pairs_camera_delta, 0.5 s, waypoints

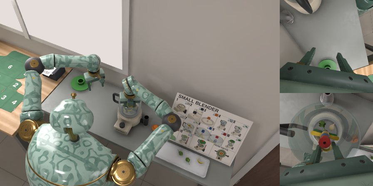R -59 84 1415, -5 62 79, 99 -4 9, 35. L -267 -40 1486, -5 62 78, -90 31 -30, 70. Base. Camera 1318, 5 -62 -78

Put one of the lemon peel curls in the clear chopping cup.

R: position x=+0 y=+0 z=-1 grip=+15 | L: position x=+0 y=+0 z=+0 | base forward=+0 left=+0 turn_left=+0.0
